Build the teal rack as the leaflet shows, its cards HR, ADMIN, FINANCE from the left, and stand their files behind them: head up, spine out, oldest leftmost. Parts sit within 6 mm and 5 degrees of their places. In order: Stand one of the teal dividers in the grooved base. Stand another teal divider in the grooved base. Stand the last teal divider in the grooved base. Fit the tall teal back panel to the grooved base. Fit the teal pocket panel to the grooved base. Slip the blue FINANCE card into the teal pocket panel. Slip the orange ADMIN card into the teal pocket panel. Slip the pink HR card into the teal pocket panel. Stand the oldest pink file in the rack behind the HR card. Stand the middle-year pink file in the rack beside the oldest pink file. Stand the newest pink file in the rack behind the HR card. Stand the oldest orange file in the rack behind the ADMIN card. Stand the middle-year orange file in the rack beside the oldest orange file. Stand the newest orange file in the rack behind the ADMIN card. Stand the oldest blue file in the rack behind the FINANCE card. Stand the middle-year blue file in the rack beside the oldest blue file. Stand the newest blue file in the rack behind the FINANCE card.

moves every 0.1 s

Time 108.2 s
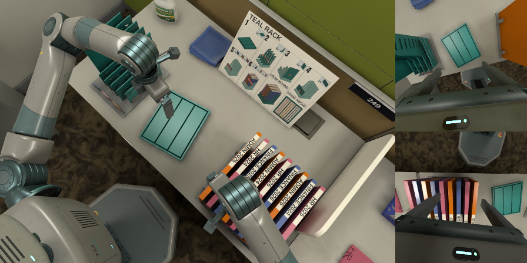C575 R519713253500600500437500577128e554683186 L465703331500600500563500423128e400673369

R499499499 L499499499
R499498499 L499498499
R499495499e500497501 L499495499e501497500
R499490499e500492501 L499491499e501492500
R499485499e500487501 L499485499e501487500
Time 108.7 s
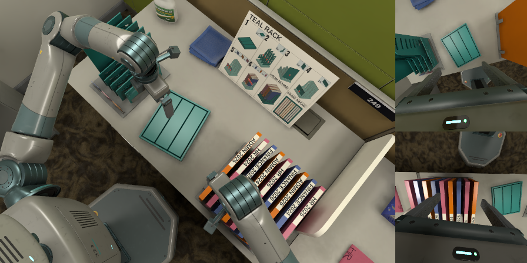C575 R519711253500600500437500577128e554681186 L465702331500600500563500423128e400672369

R499480499e500482501 L499480499e501482500
R499476499e500478501 L499475499e502478500
R499471500e500474501 L499471499e502474500
R499467500e500470502 L499467499e502471499
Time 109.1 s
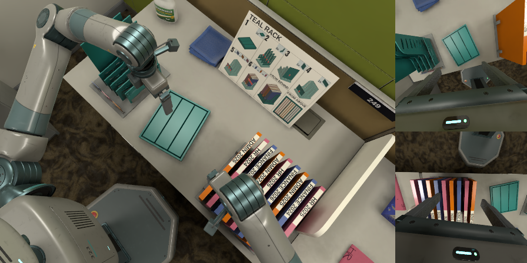C575 R519703253500600500437500577128e554674186 L465693331500600500563500423128e400665369

R499467500e500471502 L499467499e502471499
R499468499e500472502 L499468499e502472499
R499470499e500474501 L499470499e502473500
R499471499e500474501 L499471499e501473500
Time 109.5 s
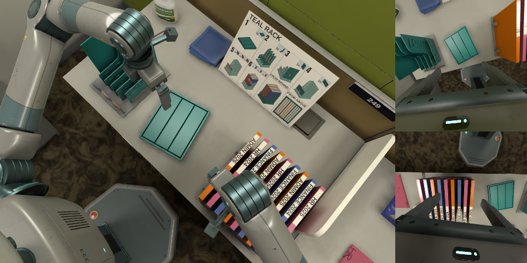C575 R519693253500600500437500577128e554664186 L465684331500600500563500423128e400655369

R499471499e500474501 L499471499e501473500
R499471499e500473501 L499471499e501473500
R499471499e500473501 L499470499e502473500
R499470499e500472501 L499470499e502472500
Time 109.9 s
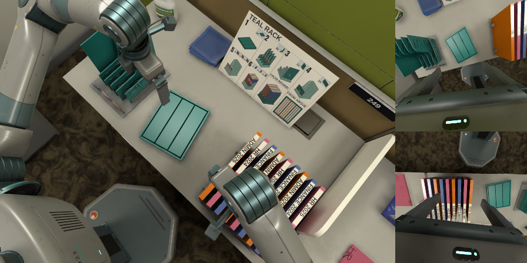C575 R519683253500600500437500577128e554654186 L465673331500600500563500423128e400645369

R499470499e500472501 L499470499e502472500
R499469499e500472501 L499470499e501472500
R499471499e500473501 L499471499e501473500
R499471499e500473501 L499471499e501473500
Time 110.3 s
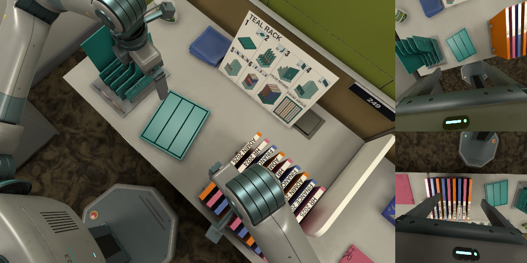C575 R519674253500600500437500577128e554645186 L465665331500600500563500423128e400636369

R499473499e500474500 L499472499e501474500
R499474499e500475501 L499473499e501475500
R499473499e500475501 L499473499e502475500
R499472500e500474501 L499472499e502474500
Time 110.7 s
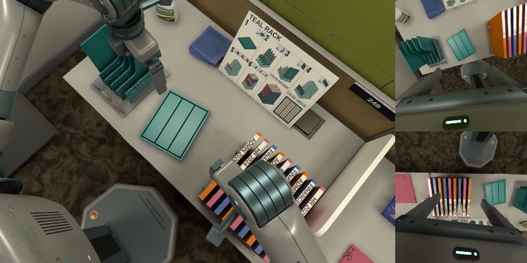C575 R519664253500600500437500577128e554636186 L465655331500600500563500423128e400627369

R499471500e500473501 L499472499e502473500
R499471499e500473501 L499471499e501473500
R499471499e500474501 L499471499e501474500
R499472499e500475501 L499471499e502474500
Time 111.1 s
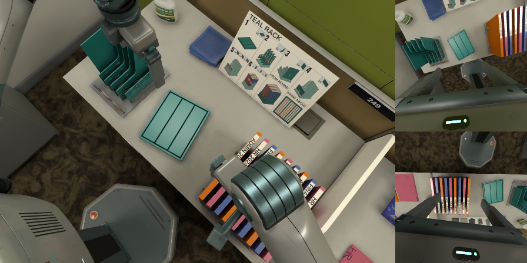C575 R519655253500600500437500577128e554626186 L465645331500600500563500423128e400617369

R499471499e500474501 L499471499e502474500
R499471499e500473501 L499471499e502473500
R499470499e500473501 L499471499e501472500
R499472499e500474501 L499472499e501473500
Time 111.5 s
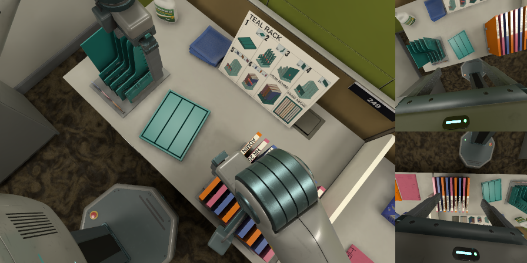C575 R519645253500600500437500577128e554617186 L465636331500600500563500423128e400608369

R499474499e500476501 L499474499e501475500
R499479499e500479500 L499478499e501479501
R499484499e501484500 L499484499e501484501
R499489499e500489501 L499489499
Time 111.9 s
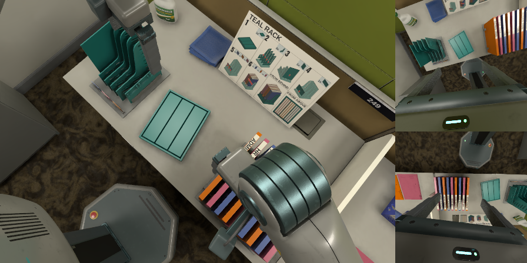C575 R519639253500600500437500577128e554609186 L465629331500600500563500423128e400600369

hold
hold
hold
hold
hold
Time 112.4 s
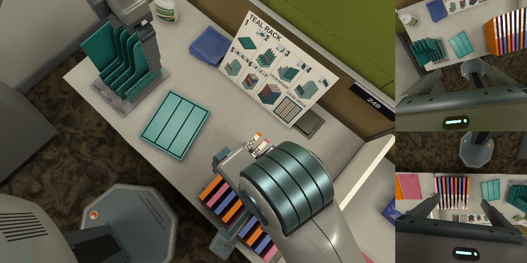C575 R519638253500600500437500577128e554608186 L465628331500600500563500423128e400599369

L498503503500495500460e494496501
L497509507500488500460e485491502
L494518515500477500460e473485503
L492526522500468499460e465482503
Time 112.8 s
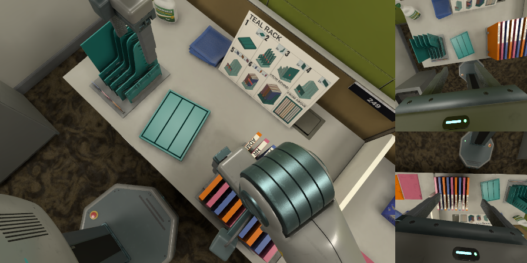C575 R519638253500600500437500577128e554608186 L464633334499600500575501434068e396596370

L491532527500461499460e462482503
L490534530500458499471e466493504
L490535530500457499500e472504505
L491536530500456499500e477513506
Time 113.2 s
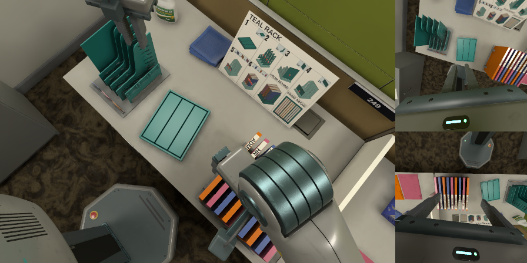C575 R519638253500600500437500577128e554608186 L461644344500600500597500477024e384592371

L491536530500456499500e479517506
L491536530500456500500e482516505
L491536530500456500500
L490536530500456500500
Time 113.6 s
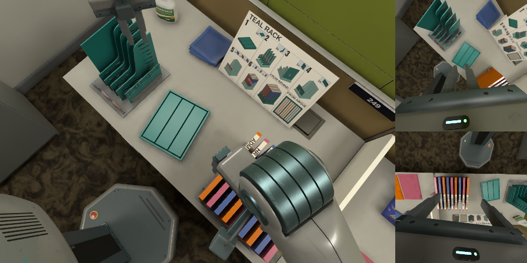C575 R519638253500600500437500577128e554608186 L459657354500600500596500528024e377598373

L491536530501456499500
L490536529501456499500
L491536529501457499500
L491536530501456500500
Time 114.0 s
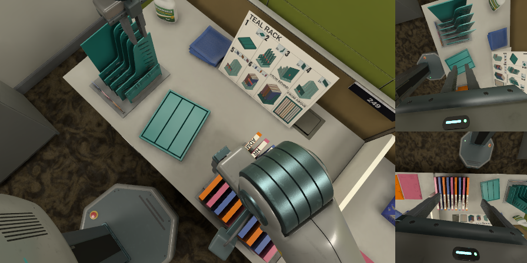C575 R519638253500600500437500577128e554607186 L456668363501600500575499567024e371604374

L491536530500456500500
L491536530500456500500
L490536530501456500500
L491536529501456500500
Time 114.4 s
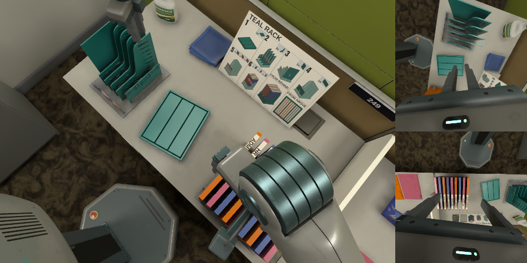C575 R519638253500600500437500577128e554607186 L453682375500600500526500596024e368610375

L491536530501456500500
L491536530501456499500
L490536530501457500500
L490536529501457500500
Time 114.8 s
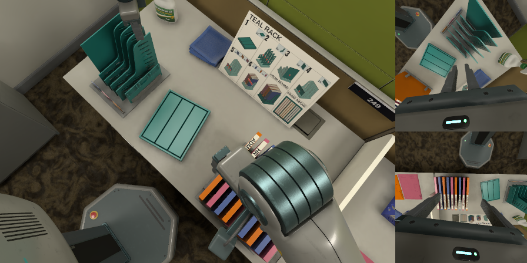C575 R519638253500600500437500577128e554607186 L450694386499600500476499597024e366616375

L491535529501457500500
L492535528501458500500e504514500
L493535524501464500500e506512500
L494534518501472500500
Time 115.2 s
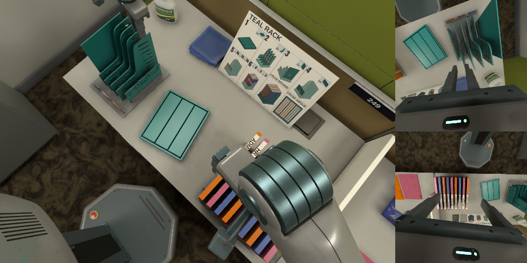C575 R519638254500600500437500577128e554607186 L447707395499600500435499576024e367621375

L496529510501483500500
L498521505
L498512501
L499505499
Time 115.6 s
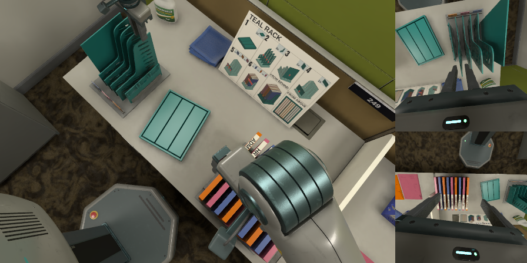C575 R519638254500600500437500577128e554608186 L447714397499600501427499568024e368624375

L499501498501500500500
hold
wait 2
L500498499
hold
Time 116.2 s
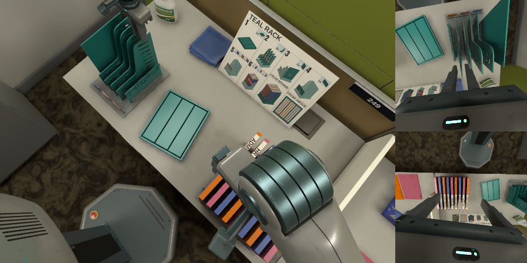C575 R519638254500600500437500577128e554608186 L447714397499600501427498568024e368624375

L500496498
hold
hold
hold
hold
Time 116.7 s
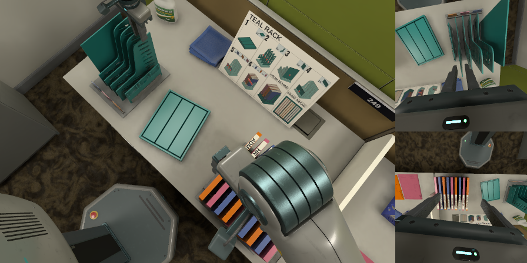C575 R519638253500600500437500577128e554608186 L447714397499600501427498568024e368624375

L500506498
L499514498
L499526498
L499532499
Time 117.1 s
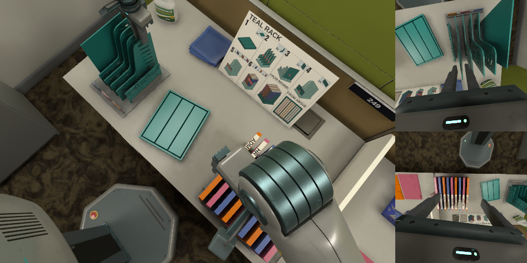C575 R519638253500600500437500577128e554608186 L447719397498600501427498568024e368626375

L500530499
L499522499
L500512498
hold
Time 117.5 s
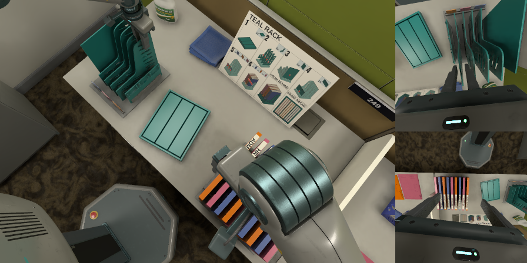C575 R519638254500600500437500577128e554608186 L447727397498600501427498568024e370630375

hold
hold
hold
L499498499500500500476
hold
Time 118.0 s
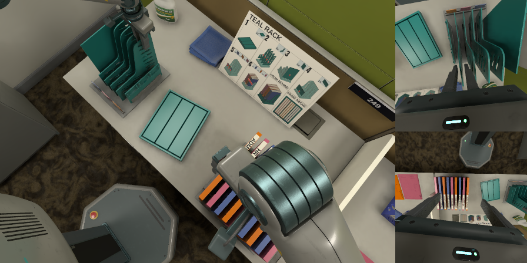C575 R519638253500600500437500577128e554608186 L447727397498600501427498569006e370630375

hold
hold
hold
hold
L500491499
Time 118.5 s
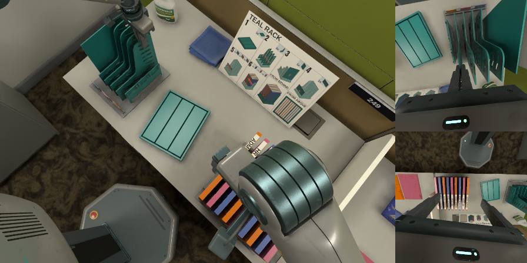C575 R519638254500600500437500577128e554608186 L446727397499600501427498569003e370630375

L500481498
L500463498
L500449497
L500437498500499500500e494474501
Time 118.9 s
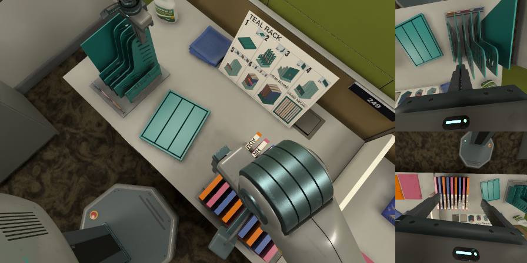C575 R519638254500600500437500577128e554608186 L447718397499600501427498569003e368626375

L501433497500498500500e496472501
L505435494500496500500e500473500
L511442487499496500500e507477500
L522457476499496500500e517482500
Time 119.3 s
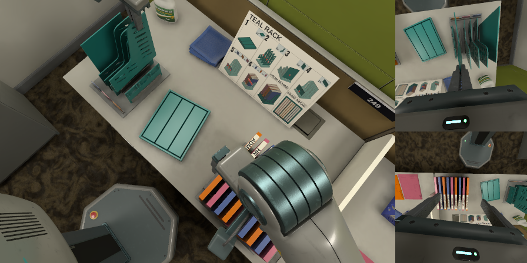C575 R519638253500600500437500577128e554607186 L448697395499600501425498566003e366617375

L534473464500496500500
L542487455500496500500
L546494451500496500500
L548497450499496500500
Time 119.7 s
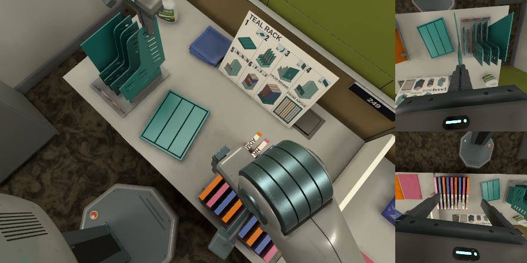C575 R519638254500600500437500577128e554607186 L461690383499600501422499562003e376614375

L548498449499496500500
L548498449499496500500
L547499449500496499500e554498490
L546505450500495499500
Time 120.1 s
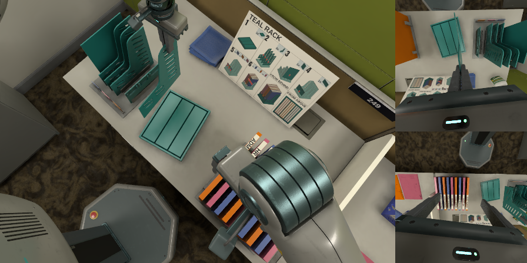C575 R519638253500600500437500577128e554607186 L475690369499600500419499559003e393614373

L545513452500495499500
L541526456499496500500
L538537460499496500500
L534544463500496500500
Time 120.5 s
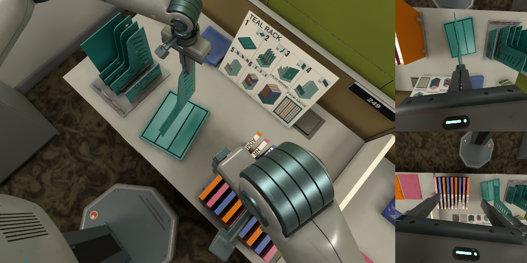C575 R519638253500600500437500577128e554607186 L490696353499600500416499554003e409618368

L532547465500496499500
L528545469500496499500
L523541475
L514532483
